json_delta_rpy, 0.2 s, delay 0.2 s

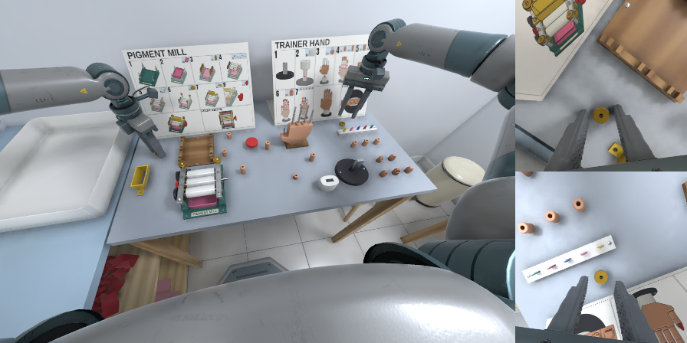R 645 -487 61, 0 0 -100, 52 85 0, 40. L 617 271 18, 0 0 -100, -71 -70 0, 40. Camera 127 -14 499, 56 -11 -82, -19 -98 0

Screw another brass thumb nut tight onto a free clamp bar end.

{"left": {"grip": 0.00}}
